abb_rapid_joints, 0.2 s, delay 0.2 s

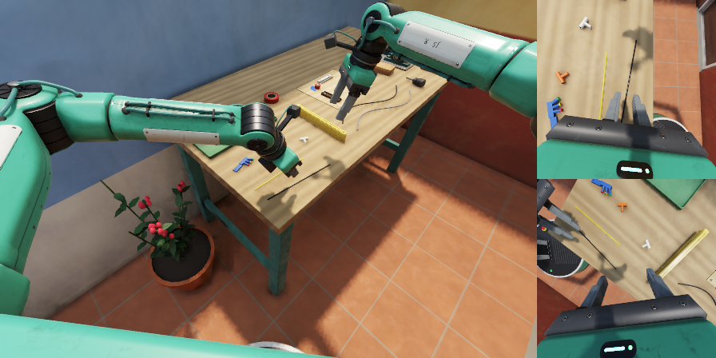R joints 99 22 -97 61 -68 83 -60, 744 -117 176, -4 26 -96, 99 13 -1, 72. L joints 90 29 -99 108 69 -58 38, 592 -1 75, 33 -35 -87, -74 -68 -1, 22. Torso joints 578. Camera 135 8 547, 66 7 -75, 11 -99 0
T_ROB_R: MoveAbsJ [98.6,22.4,-96.8,60.8,-67.9,83.2,-60.4], vmax, fine, tool0;
T_ROB_R: g_MoveTo 72.4;
T_ROB_L: MoveAbsJ [89.8,29.3,-98.7,108.3,68.6,-57.8,38.1], vmax, fine, tool0;
T_ROB_L: g_MoveTo 21.7;
Set_torso [578.2];

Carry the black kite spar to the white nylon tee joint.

T_ROB_R: MoveAbsJ [97.0,21.0,-97.3,60.3,-69.1,75.3,-43.8], vmax, fine, tool0;
T_ROB_R: g_MoveTo 66.4;
T_ROB_L: MoveAbsJ [87.6,29.7,-99.2,107.9,66.6,-55.2,36.4], vmax, fine, tool0;
